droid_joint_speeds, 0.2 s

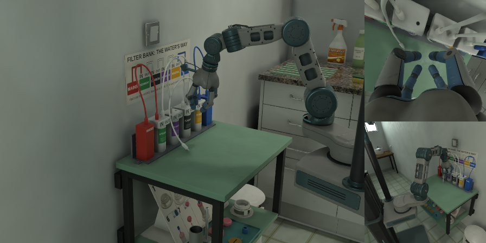R joints 11 -50 17 93 15 56 124, 608 207 167, 27 3 -96, -14 -99 -8, 32, tips 0 -26 158, 25 0 158, 0 25 158, -25 0 158. Torso joints 526. Camera -655 1367 719, 72 -61 -34, -65 -76 1

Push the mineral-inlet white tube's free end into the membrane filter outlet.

[-0.64, -0.05, 0.29, -0.18, 0.75, 0.15, 0.00, 0.80, 0.000, 0.000, 0.000, 0.000, 0.000, 0.000, 0.000, 0.000, 0.000, 0.000, 0.000, 0.000, 0.000]
